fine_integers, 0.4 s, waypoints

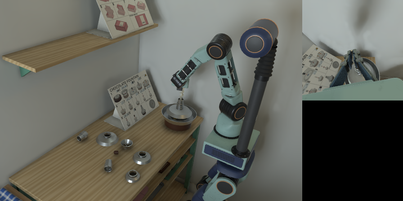R 417 -218 1109, 26 -84 -47, -96 -30 -1, 7. Base. Camera -223 1291 1897, 43 -75 -50, -85 -53 6
41652,-21761,110857,18236,-13503,11044,651,0,0,0

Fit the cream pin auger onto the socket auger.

41652,-21761,109857,18252,-13511,11041,0,-19,2,1
